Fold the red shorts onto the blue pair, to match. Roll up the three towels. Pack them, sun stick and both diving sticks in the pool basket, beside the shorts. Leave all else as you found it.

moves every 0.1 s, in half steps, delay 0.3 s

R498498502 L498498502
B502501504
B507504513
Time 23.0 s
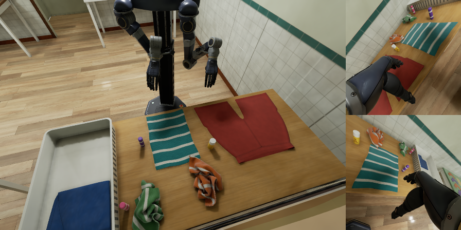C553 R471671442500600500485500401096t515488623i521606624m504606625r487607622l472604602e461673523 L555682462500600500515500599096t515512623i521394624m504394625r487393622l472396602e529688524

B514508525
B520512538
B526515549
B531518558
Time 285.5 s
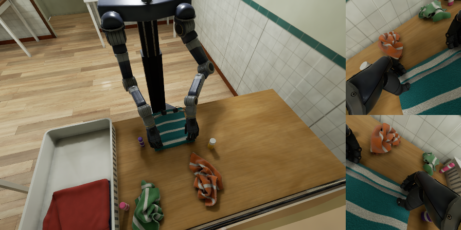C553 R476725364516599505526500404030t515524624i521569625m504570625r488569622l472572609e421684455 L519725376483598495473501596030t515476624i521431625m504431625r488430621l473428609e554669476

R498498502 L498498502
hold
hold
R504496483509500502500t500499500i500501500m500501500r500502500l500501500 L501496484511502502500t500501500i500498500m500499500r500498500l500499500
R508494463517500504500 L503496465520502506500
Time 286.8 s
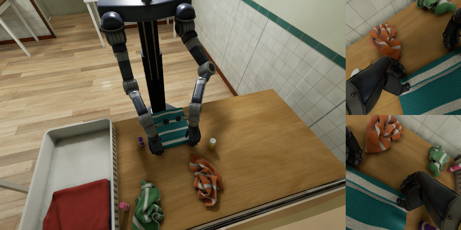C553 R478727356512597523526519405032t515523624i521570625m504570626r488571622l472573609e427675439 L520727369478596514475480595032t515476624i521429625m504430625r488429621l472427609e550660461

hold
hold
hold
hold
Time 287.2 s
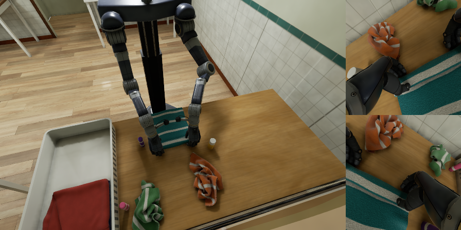C553 R478729356512597523526519405032t515523624i521570625m504570626r488571622l472573609e427675439 L520729369478596514474480595032t515477624i521429625m504430625r488429621l472427609e549660461

R500500502
R500502502 L498502502
R500504502 L498504502
R499504504 L497504503
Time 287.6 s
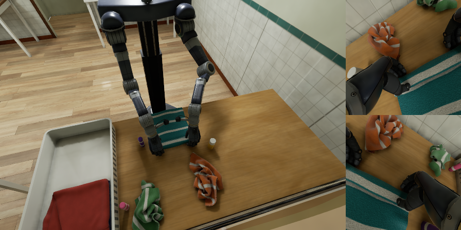C553 R478729356512597523526519405032t515523624i521570625m504570626r488571622l472573609e427675439 L520729369478596514474480595032t515477624i521429625m504430625r488429621l472427609e550660461

R499502504
hold
hold
R500500500502500502500t500505500i500495500m500495500r500494500l500495500 L500500502t500495500i500504500m500504500r500505500l500505500
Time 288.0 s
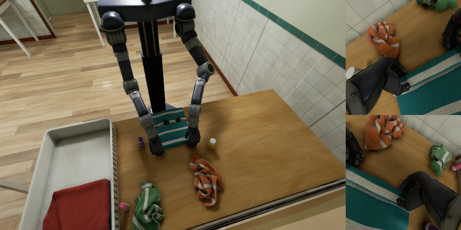C553 R478730356512597522526519405032t515523624i521570625m504570625r488571622l472573609e427675439 L520730369478596514474480595032t515476624i521429625m504430625r488429621l472427609e549661461

R500500498 L504500499502500500500
R499500496505500503500i500495500m500495500r500494500l500495500 L503498497t500495500i500504500m500504500r500505500l500505500
R501500496t500504500i500495500m500495500r500494499l500495500 L501498496504498501500t500495500i500504500m500504500r500505500l500505500
R501502496504500501500t500504500i500495500m500495500r500494500l500495500 L501502496504498501500t500495500i500504500m500504500r500505500l500505500
R501502496504500501500t500505500i500495500m500495500r500494500l500495500 L499504496504500501500i500504500m500504500r500505500l500505500
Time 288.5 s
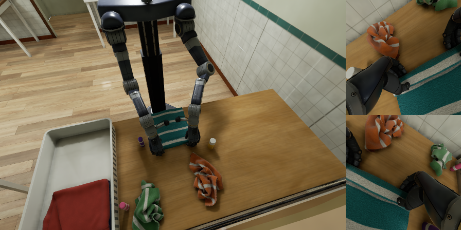C553 R478730356511596524526520406024t515527624i521566625m504566625r488566622l472568609e428674437 L520730368478596515474479594025t515473625i521433625m504433625r488433621l472432609e549660460

R502504498504500501500t500505500i500494500m500495500r500495500l500495500 L500504498t500494499i500504500m500504500r500505500l500505500
R502506498504500501500t500506500i500494500m500495500r500494500l500495500 L502504498504500501500t500493499i500504500m500504500r500505500l500505500
R502506498504500501500t500503499i500494499m500495500r500494500l501495500 L501504496504500501500i500505500r500505500l500505500
R502506498504500501500i500493499m500495500r500494500l501495500 L501506496504500501500t500498499i500505500m500504500r500505500l500505500
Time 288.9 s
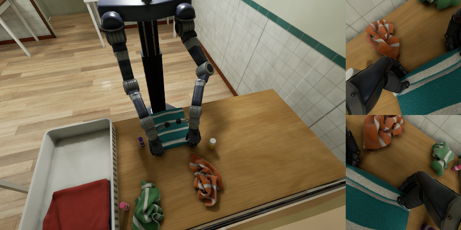C553 R478731354510596528526524406017t515528625i521561626m504560625r488559622l472562609e430671434 L520731367477596518474476594017t515470625i521437625m504438625r488439622l472438609e547659457

R500508498504500501500i500494500m500495500r500494500l500495500 L502506498504500501500i500505500m500503501r500505500l500505500
R500506498504500501500i500494500m500495500r500495500l500495500 L502504498504500501500t500497499i500506500m500503501r500505500l501505500
R500506500i500493498m500495500l500495500 L500504498i500506500m500503501r500505500l501505500
Rm500494500l500495500 L498506502502500500500t500496499i500506499m500504500r500505500l500505500
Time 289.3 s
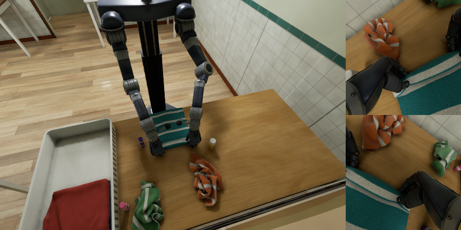C553 R479731353509595530525527407012t516527625i521555626m504554625r488552622l473556609e431668431 L521731366476595521474473593013t515471625i521442626m504443624r488446622l472444609e545657454

Rt500512498i499495498m500498499 L499504504i500507498m500504500l500503500
R497506505t501526493i498490496m501496497 Lm500504500
Rt503537487i498485493m501493495 Lm500505500
Rt503538485i498484492m501491495 Lm500505500
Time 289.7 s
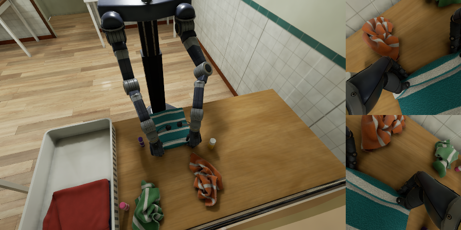C553 R479731352509594532525529408009t516525625i521548625m503549626r487548622l472550609e432667430 L521731365476594523474471592011t515473625i521448626m504447625r488452622l472450609e543656453

Lt500487497m500501499
Rt503537485i498483492 Lt502474493i499509497m501504497
R497506505m501490496 L499504504498500498500t503464487i498515493m501507495
R493498508489500496500 L501496506487500497500t503463485i498516492m501509495
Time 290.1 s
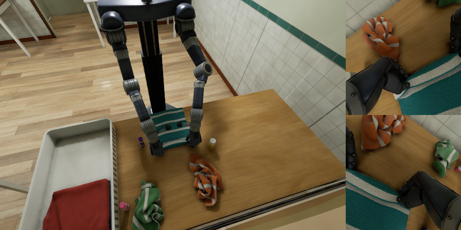C553 R479731353509594532525529408005t516529625i521547625m503549625r488547622l472548609e432667430 L521731365476594523474471592009t515474625i521450625m504450626r488453622l472451609e543656453

R490490512476500493500t503537484 L504488507476500493500i498516492
R490486512470500492500t502536485m503490495 L502484510472500492500
R492484510470500492500 L500482508470500492500i499516493m500509496
R496484501470500492500 L500484502469500490500t503467486
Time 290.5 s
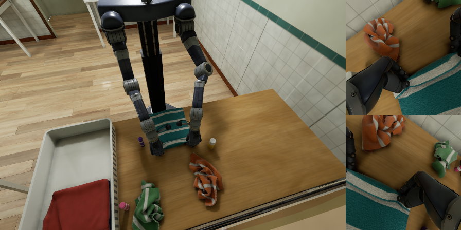C553 R479730353511596527526523406003t517531625i521548625m502549626r488547622l472548609e429672435 L521730365477596517474478594003t516469625i520452625m505450625r488453622l472451609e548659458

R499486494470500492500 L501486496469500490500t503467486i499518492m500510496
R498488492469500490500 L501488494470500492500t503466485m501511495
R499488496469500490500 L501490496470500492500i498518491e499524533
R498490502470500492500 L500490502470500492500
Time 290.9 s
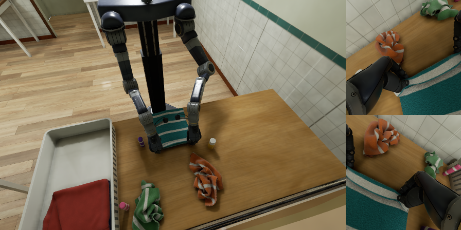C553 R478727353517599504527500404003t517531625i521548625m502549626r488547622l472548609e424680446 L522727365484599494473501596001t516467624i521451625m504450625r488453622l472451609e551665468

R499494504470500492500t502535485 L499492506470500492500
R497496507470500492500 L498496509470500492500
R495496507472500492500 L498498509474500491500i498520491
R497498507482500494500t502531487i498482492 L499498504482500494500
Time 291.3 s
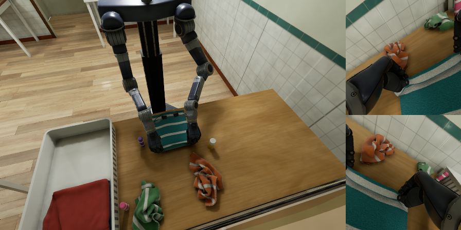C553 R478725351523596482526476407002t517532625i521549625m501550627r488547622l472548609e421684455 L522724363490595472474525593000t516466624i521450626m502451626r488453622l472451609e549672477

Rt501528489i498484493m503490495 L500500502493500497500t503467485
Rt500520493i499488495m503492496
Rt500518495i499489496
Lm503511495
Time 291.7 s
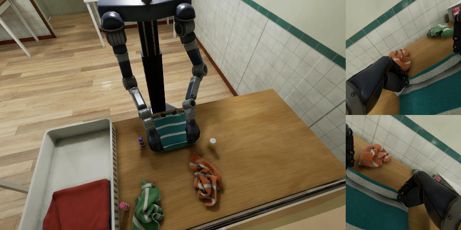C553 R478724352528590466524460412002t517533625i521550625m501550627r488547622l472548609e419686460 L522724364494590457476541588000t516466624i521450625m502451626r488453622l472451609e544678483

Rt499519494
hold
hold
R499498504489502498500 L499496504489500498500
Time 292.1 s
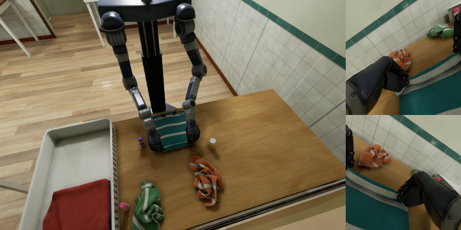C553 R478724352528590466524460412003t518532625i523550625m503551627r488547622l472548609e419686460 L522724364494590457476541588000t516466625i521450625m503451626r488453622l472451609e544678483

R497496507478502494500 L497494507478500494500
R496496511476500493500t499520493i497489495 L496496511476500493500m502511494
R496496511476500495500t499519494i497489496 L495498513476500495500
R497500513478500494500 L497500515480498494500e453518529
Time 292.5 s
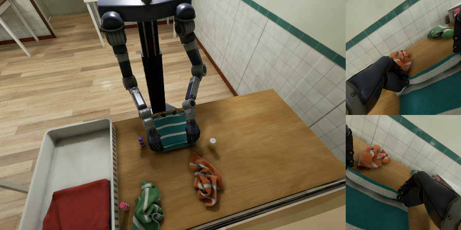C553 R478724352528588461523455414003t518532625i523550626m503551627r488547622l472548609e419686463 L522724364495588452476546586000t516466625i521450625m503451627r488453622l472451609e539681487

R498504517483500496500 L498504517484500493500
R496506519489500496500 L496504517487502497500t502466485
R494506518493500497500 L494504520491500498500
R491504516 L496502517
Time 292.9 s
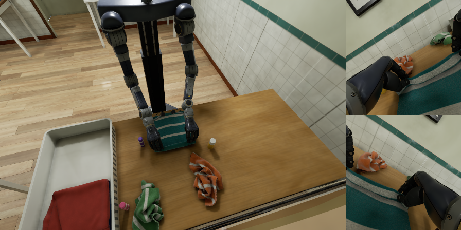C553 R478723354532579447521440423003t518533625i522551626m503551627r488547622l472548609e423687471 L521723366499579439478560577000t517466625i521450625m506451627r488453622l472451609e529685494

R495504515502500502500 L495502515502500500500
R496502509509500502500 L498502511509500502500
R495502505513500503500 L497500507513500503500
R497502505515500505500 L497500505515500505500e501498496
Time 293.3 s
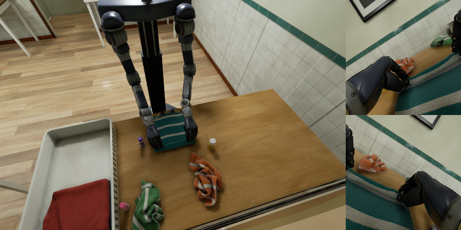C553 R477724357533576444520436426003t518533625i522551626m503551627r488547622l472548609e423687475 L520725369500576435479564574000t517465625i522450626m506450627r488453622l472451609e527686498

R499502504520500506500 L501498504517500504500
R499500504522500506500 L498500502522500506500
R499500504524500505500 L500502502524500507500
R501500504524500507500 L500502502526502507500
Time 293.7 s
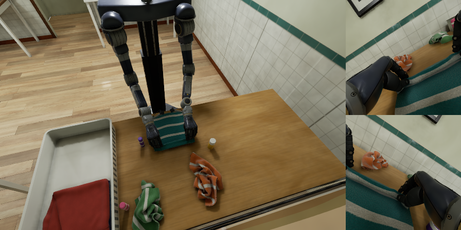C553 R476726359531583453522445419003t518533625i522551626m503550627r488547622l472548609e418687471 L520725371497582443477555580000t517465625i522450626m506450627r488453622l472451609e527686497

R500500502518500506500 L498500502519502504500
hold
L499500504
hold
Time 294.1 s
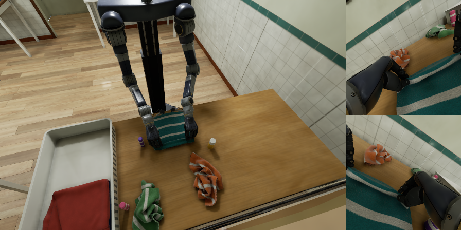C553 R476726359527591468524461411003t517532625i522550626m503550627r488547622l472548609e418687467 L520726371493591458476539589000t517466625i521450626m506451627r488453622l472451609e536683492

hold
R500498502513500503500 L498498502513498505500
R503496503528500508500t499515495i499493497m501496497r500503500l500503501 L498496502528498508500t501472488i498515493m499507495r500497500l499497500
R503492503535500509500t498505498i499505500m500508500r499510500l499510501 L497494503535500509500t499489496i500498500m499494498r499490501l498489501
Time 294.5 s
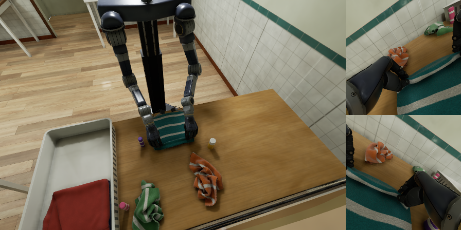C553 R476726360526591469524463410003t517532625i522550626m503550627r488547622l472548609e418687467 L520726372493591460476537589000t517466625i521450626m506451627r488453622l472451609e536683492

R501492504535500509500t498495499i499515501m501517499r499522502l499519500 L497494503535502509500t498506499i500486500m499483499r499477502l499483501
R499492504530500508500t498492499i499516500m501514499r500515500l500516500 L497492505533502509500t499511500i500483500m499486500r500484500l501482500
R497492505526500507500t499490500i500516500m501512499r501507499l501509499 L497490507526500509500t499514500i500483498m499486499r501492499l501489499
R497494507515500505500t499495500i500507499m500506499r501504498l501506499 L497490507515500505500t500507500i500492499m500493499r501496498l501494499
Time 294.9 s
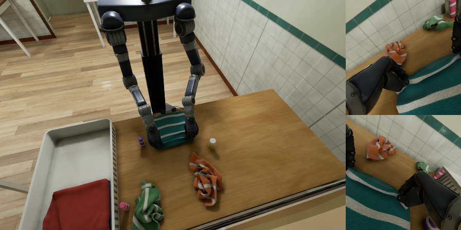C553 R476726361521597489526483405006t517533625i521553626m503555627r487554622l471555610e421685459 L519726373488597479473517595003t516464624i521446626m505446626r487446622l471444610e544677482

R496494509t500499500 L498494509i500498500m500497500
R498494511m499500500 L498494509
R498494509 L496494509t500499500r500499500
R497494507m500499500 L497494507
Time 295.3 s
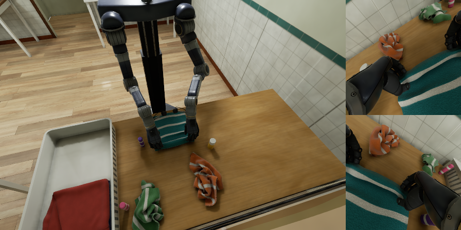C553 R476725362517599504526500404030t515524624i521570625m504569625r488567621l472569609e423683454 L519724374483598495473500596031t515476624i521430625m504430625r488432621l472429609e546674477

R497494505 L499494504
R498496502 L499496504
hold
hold
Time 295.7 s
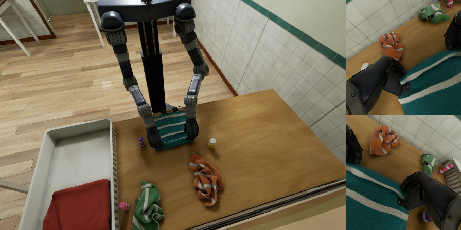C553 R475724364517599504526499404030t515525624i521569625m504569625r488569621l472571609e422684455 L518723376483598495473500596030t515476624i521431625m504430626r488430621l472429609e546674478

hold
Lt504498501i500496500
Lt527486498i501477500m500488503r499495502l500499500
Lt546466486i503451491m500457502r498478502l497491500
Lt545449469i505443480m500439492r496448493l493474495
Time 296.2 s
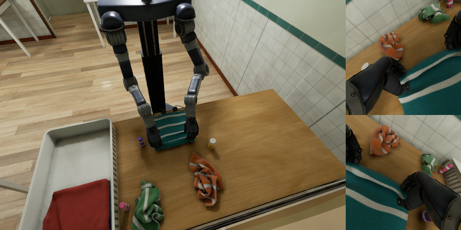C553 R475723364517599504526499404030t515525624i521569625m504569625r488569621l472571609e422684455 L518723376483598495473500596030t516475624i521430625m504430626r488430621l472429609e546674479

Lt520441458i504456477m501435474r496437478l490460485
Lt493452463i503476481r497456479l492464481
Lt485472479i501488489l496480486
R498498502 Lt490490494i501494494m500494494r500491491l499491492
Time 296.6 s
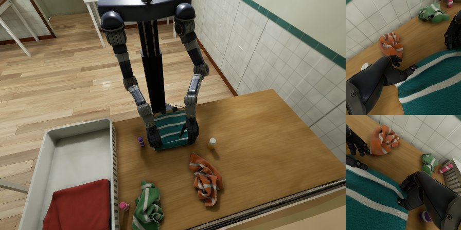C553 R475723364517599504526499404030t515525624i521569625m504569625r488569621l472571609e422684455 L518723376483598495473500596041t571424595i526369609m504367619r484379616l465402604e546674479

Lt495497499l499494494
Rt504502501i500504501m500501501 Lt498499500l499496495
Rt528515498i502524500m500514504r499506502l500501500 Lt500500499r500499499
Rt547534485i504551490m500539503r498522503l497510500 Lt501500499
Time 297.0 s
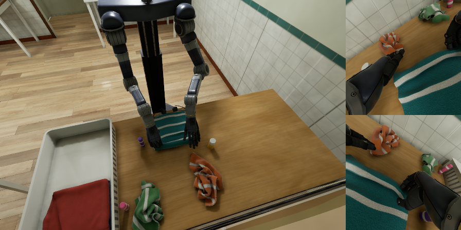C553 R475723364517599504526499404030t515525624i521569625m504569625r488569621l472571609e422684455 L518723376483598495473500596031t557397575i527356597m505347602r483356598l461379588e546674479

Rt545552468i505560477m500568487r496552493l492528495 Lt499500500
Rt519558457i504542477m501563476r496561480l490538486
Rt494547463i502520485m501540476r497547476l493534482
Rt487526480i501508492r499523483l496523483
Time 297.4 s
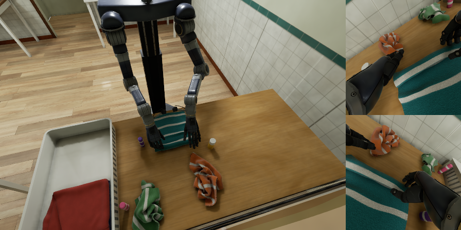C553 R475723364517599504526499404044t563556611i524619617m504612628r485596624l468584609e422684455 L518723376483598495473500596030t556397574i527356597m505347602r483355597l460378585e546674479

Rt491511492i500506494m500506493r500508492
Rt495504498m500503497r500503496l499505494
Rt497501501l499502497
R500500502498498500500t498501500 L498500502498500498500
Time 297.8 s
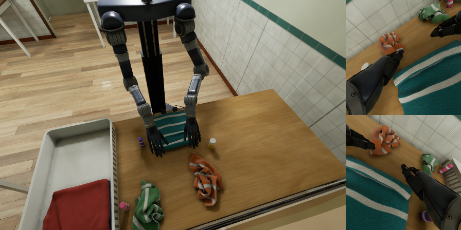C553 R475723364517599504526499404029t559602575i527641599m505652604r483643600l461621588e422684455 L518723376483598495473500596030t555396575i527356597m505347602r483355597l460377585e546674479

R501510506488496503500 L497510505492504490500
R503522512479492505500 L493520508484508483500
R503524514473490506500t499500500 L492524508480510482500
R503524512473490506500 L492526508477510480500
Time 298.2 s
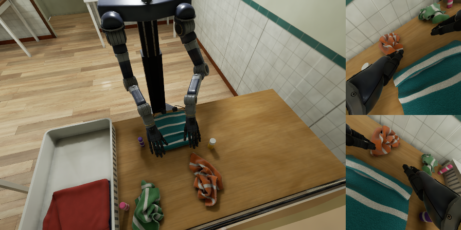C553 R475724364516599500528496404030t556604574i526643597m505654602r482645597l460623585e422684457 L518724376486599493475504597030t555396575i527356597m505347602r483355597l460377585e546675480

R502526508473490506500 L493528506479510480500
R501528506474488504500 L497530503480510482500
R502530502479488498500 L500530500481512488500
R499530496483488496500 L502530498483514496500
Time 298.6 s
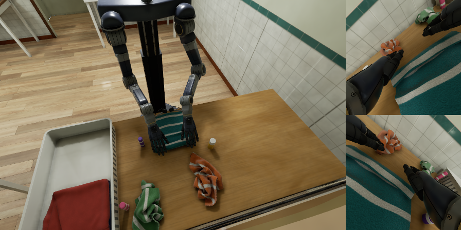C553 R476730365512598481536478409029t555604574i526643597m505654602r482645597l460623585e419686465 L517730377500597478484522596030t555396575i527356597m505347602r483355597l460377585e541680487

R498528492484486493500 L505528493484514499500
R498528490486486493500 L507526492485512499500
R499524494490492494500 L503524497489508498500
R498520498495496497500 L500520500494506499500
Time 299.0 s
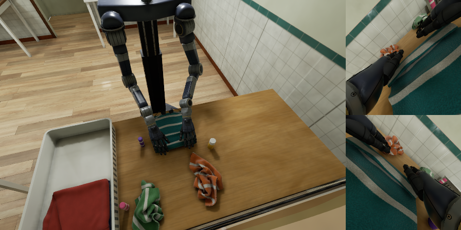C553 R477737364517594469544465417030t555604574i526643597m505654602r482645597l460623585e416687467 L518737375502593464495536593030t555396575i527356597m505347602r483355597l460377585e538682491

R498518502498498498500 L498518502
R498516502 L500516502
R498514502 L500514502
R500510500 L500510502
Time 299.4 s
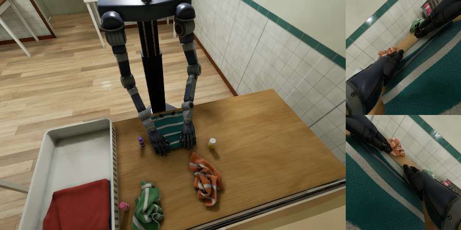C553 R476742363521591465546459421030t555604574i526643597m505654602r482645597l460623585e415687466 L518742374501591460500540591030t555396575i527356597m505347602r483355597l460377585e535683492

hold
R500500502 L500500502
hold
hold
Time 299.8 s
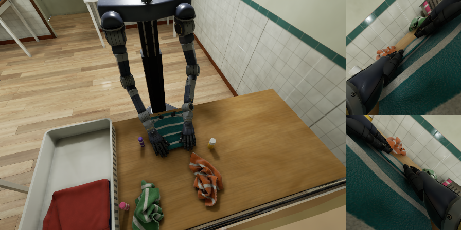C553 R476744362521591465546459421030t555604574i526643597m505654602r482645597l460623585e414686465 L518744374501591460500540591030t555396575i527356597m505347602r483355597l460377585e533684491

hold
hold
hold
R500500502
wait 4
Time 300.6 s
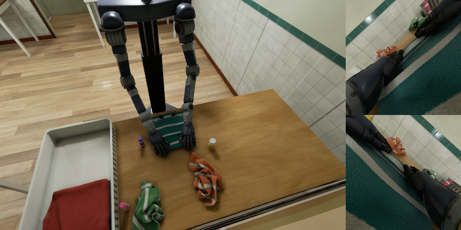C553 R477745363521591465546459421030t555604574i526643597m505654602r482645597l460623585e415686465 L518745374501591460500540591030t555396575i527356597m505347602r483355597l460377585e533684491

R498498509 L498498509
R495496515 L496498517
R494496518 L496498519
R494496518 L496496519
R494498518 L496496517
R495498515 L494498518
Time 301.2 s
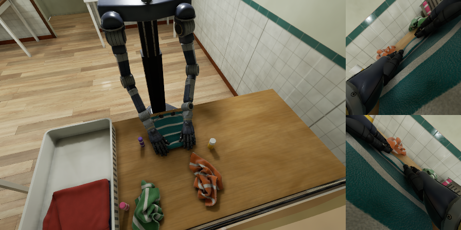C553 R476744365521591465546459421030t555604574i526643597m505654602r482645597l460623585e414687467 L517744377501591459500541591030t555396575i527356597m505347602r483355597l460377585e532685494

R496498517 L494498518
R494498518 L496498517
R494496518 L496498519e499502516
R496496519 L496496517498500500500e498502517
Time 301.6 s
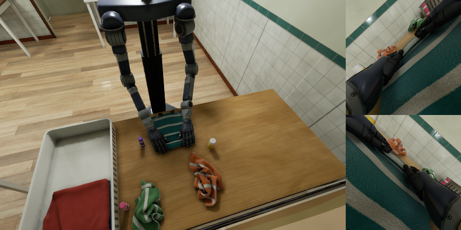C553 R475744369521591465546459421030t555604574i526643597m505654602r482645597l460623585e413687471 L516744380501591459500541591030t555396575i527356597m505347602r483355597l460377585e531685498

R496498517 L496498517
R496500517 L494498518
R496498517 L494496518
R494498520i501499500 L496498519
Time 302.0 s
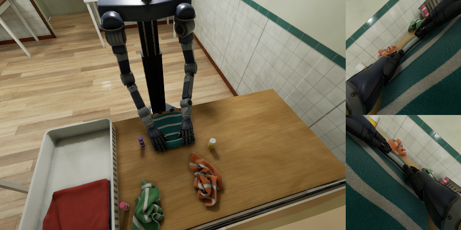C553 R474744372521591465546459421030t555604574i526644597m505654602r482645597l460623585e412688475 L515744384500591459500541591030t555396575i527356597m505347602r483355597l460377585e530686502

R494498518 L496498519
R495496515 L496498517
R498498511i500501500 L496496511
hold
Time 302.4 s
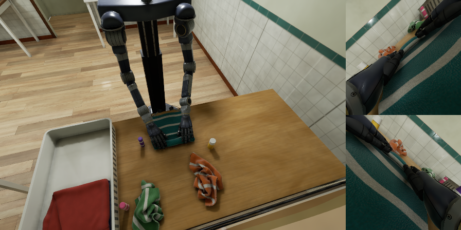C553 R472743376521591465546459421029t555604574i527643597m505654602r482645597l460623585e412688479 L514743388500591459500541591030t555396575i527356597m505347602r483355597l460377585e527687507

hold
Ri500500499 L500500500
Ri500501498
Ri500500499 Li500500499
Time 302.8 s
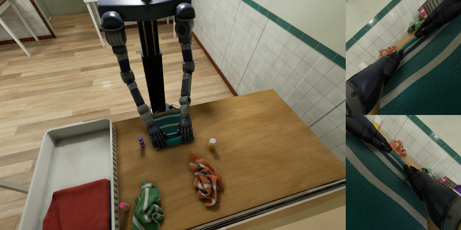C553 R472743377521591465546459421030t555604574i527644597m505654602r482645597l460623585e411688480 L514743389500591459500541591030t555396575i527356597m505347602r483355597l460377585e526687508

Ri500500501
hold
Li500500499
Li500500498
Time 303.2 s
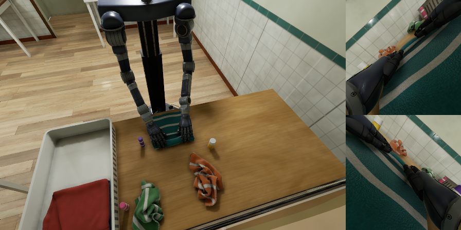C553 R472743377521591465546459421030t555604574i527644596m505654602r482645597l460623585e411688480 L514743388500591459500541591029t555396575i527358599m505347602r483355597l460377585e527687508

Li500500498
Li500497495
hold
hold
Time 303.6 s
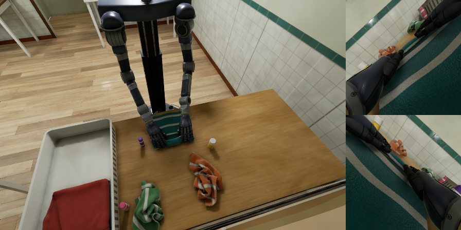C553 R472743377521591465546459421030t555604574i527644597m505654602r482645597l460623585e411688480 L514743388500591459500541591028t555396575i526359600m505347602r483355597l460377585e527687508

Li500497496
Li500501500
R497498505 L500498508
R494498511 L497498515i501497496
R496500517 L496500517500498500500i501495494
R496500517 L496500517i501494493
R496498517 L496498517i500496495
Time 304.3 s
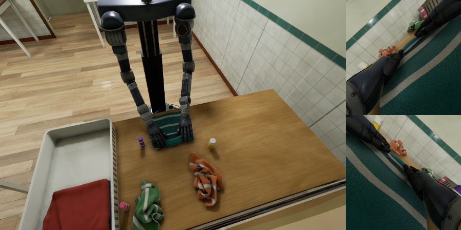C553 R472743378521591465546459421030t555604574i527644597m505654602r482645597l460623585e411688482 L514743390500591459500541591027t555396575i526361603m505347602r483355597l460377585e526687509

R496500517 L496498517i500501500
R495500515 L496498517i500501500
R495500515 L496498519i500501500
R496500517i499499500 L496500519502500502500i500496495
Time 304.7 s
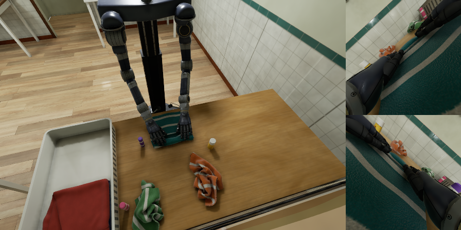C553 R471743382521591465546459421030t555604574i527644597m505654602r482645597l460623585e411688485 L513743393501591459499541591029t555396575i526359600m505347602r483355597l460377585e522687513

R496500517 L494500520i501495493
R494500518i499500499 L494500518i501494492
R494500518 L496500517i501496495
R495500515i500500501 L494500518i500501500e517496511
